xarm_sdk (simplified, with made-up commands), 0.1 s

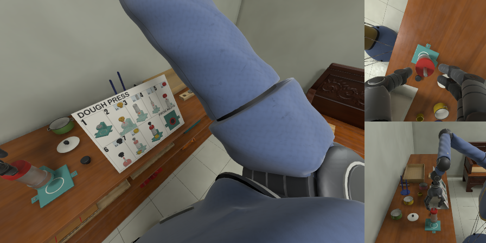R 527 323 1018, 4 3 -100, 83 56 5, 61, tips 0 -42 177, 15 41 178, -15 41 178. Base. Camera 124 -42 1353, 58 -36 -73, -52 -85 0
arm.set_servo_cartesian([526.9, 322.7, 1017.5, 176.9, 0.0, 123.8])
arm.set_gripper_position(341)
arm.move_thumb(0.0, -42.5, 176.6)
arm.move_index(15.2, 41.1, 178.0)
arm.move_middle(-15.2, 41.2, 178.1)
base.move(0.0, 0.0, 0.0)

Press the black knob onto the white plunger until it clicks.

arm.set_servo_cartesian([529.9, 311.9, 1051.7, 171.2, -0.6, 126.3])
arm.set_gripper_position(300)
arm.move_thumb(0.0, -39.0, 176.1)
arm.move_index(15.2, 37.6, 177.5)
arm.move_middle(-15.2, 37.7, 177.6)
